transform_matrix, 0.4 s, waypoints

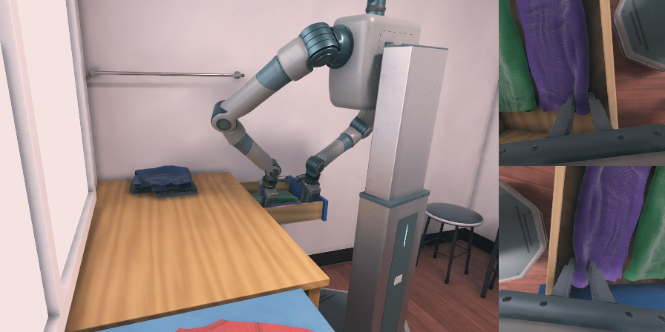R 388 -68 665, 26 -7 -96, 93 -25 27, 29. L 444 142 665, 27 -7 -96, -93 24 -28, 29. Base. Camera -727 1044 1335, 79 -54 -28, -56 -83 3
right matrix: 0.256 0.930 0.263 0.388 0.967 -0.245 -0.072 -0.068 -0.002 0.273 -0.962 0.665; gripper: 0.029
left matrix: -0.252 -0.930 0.266 0.444 -0.968 0.241 -0.075 0.142 0.005 -0.277 -0.961 0.665; gripper: 0.029
base: 0.000 0.000 0.000

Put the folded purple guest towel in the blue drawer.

right matrix: 0.256 0.957 0.135 0.381 0.967 -0.253 -0.039 -0.067 -0.003 0.140 -0.990 0.667
left matrix: -0.252 -0.958 0.136 0.436 -0.968 0.249 -0.040 0.143 0.004 -0.142 -0.990 0.667
